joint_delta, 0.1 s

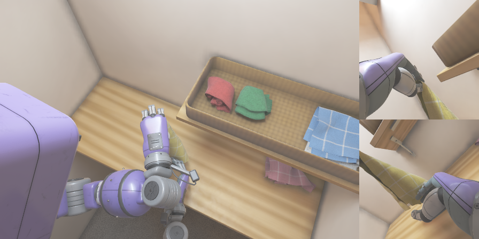R joints -2 5 -17 102 99 -10 -15, 414 5 907, 43 90 -10, 90 -43 1, 27, tips 15 26 124, 21 68 126, 4 68 125, -13 69 121. L joints 44 -1 -59 109 -71 -105 57, 475 31 1111, 65 46 -60, -49 -35 -80, 0, tips 15 -43 123, 21 -56 125, 4 -55 124, -13 -51 122. Torso joints 505. Base. Camera 183 -213 1748, 42 26 -87, 44 -90 -5

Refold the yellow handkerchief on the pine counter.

R538503465467514535495500t500500501i500500499m501500500r500500500 L498501500499501500502500t501490496i499509497m500502499r500500500 T501 B500500500
